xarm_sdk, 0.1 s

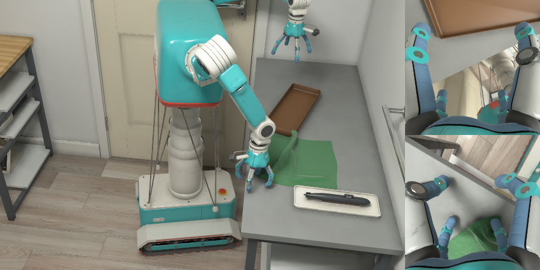R 170 -559 17, -6 -9 -99, 50 86 -10, 84, tips 0 -47 123, 47 0 123, 0 51 123, -46 0 123. L 413 -69 235, 0 0 -100, 0 -100 0, 126, tips 0 73 123, 73 0 123, 0 -73 123, -73 0 123. Base. Camera -180 -1727 1114, 12 79 -60, 99 -13 2
right.set_servo_cartesian([170.4, -558.6, 17.5, -174.1, -0.4, 149.9])
right.set_gripper_position(568)
right.move_thumb(0.0, -46.5, 123.1)
right.move_index(46.8, 0.0, 123.1)
right.move_middle(0.0, 51.2, 122.7)
right.move_ring(-46.1, 0.0, 123.3)
left.set_servo_cartesian([413.1, -68.8, 235.3, 180.0, 0.1, 0.0])
left.set_gripper_position(850)
left.move_thumb(0.0, 72.7, 123.1)
left.move_index(72.8, 0.0, 123.1)
left.move_middle(0.0, -72.8, 123.1)
left.move_ring(-72.8, 0.0, 123.1)
base.move(0.0, 0.0, 0.0)

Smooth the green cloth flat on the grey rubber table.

right.set_servo_cartesian([155.0, -575.3, 16.8, -173.6, -0.5, 149.9])
right.set_gripper_position(473)
right.move_thumb(0.0, -46.2, 123.1)
right.move_index(47.2, 0.0, 123.8)
right.move_middle(0.0, 45.4, 123.6)
right.move_ring(-46.5, 0.0, 123.3)
left.set_servo_cartesian([413.1, -69.2, 235.2, 180.0, 0.1, 0.0])
